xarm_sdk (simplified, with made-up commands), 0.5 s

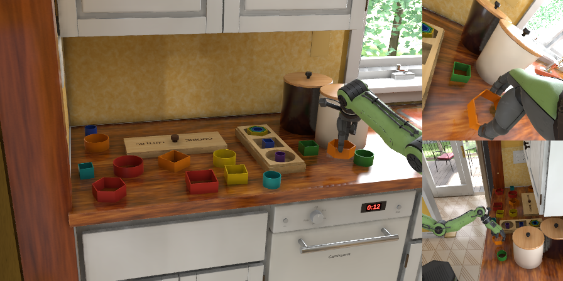R 585 -584 90, 0 0 -100, 34 -94 0, 70, tips 16 5 124, 24 89 125, 7 91 125, -10 42 57. Base. Camera 23 825 710, 56 -73 -39, -79 -62 2
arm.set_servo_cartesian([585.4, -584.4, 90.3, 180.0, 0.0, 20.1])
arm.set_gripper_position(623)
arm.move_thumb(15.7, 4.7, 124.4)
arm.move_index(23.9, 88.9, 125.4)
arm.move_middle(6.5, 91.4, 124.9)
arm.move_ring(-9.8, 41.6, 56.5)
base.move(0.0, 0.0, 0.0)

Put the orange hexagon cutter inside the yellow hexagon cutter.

arm.set_servo_cartesian([585.2, -584.5, 90.4, 180.0, 0.0, 20.2])
arm.set_gripper_position(491)
arm.move_thumb(15.7, 17.3, 124.3)
arm.move_index(23.5, 82.8, 125.5)
arm.move_middle(6.5, 85.3, 124.4)
arm.move_ring(-9.8, 43.7, 55.4)
base.move(28.9, 0.0, 0.0)
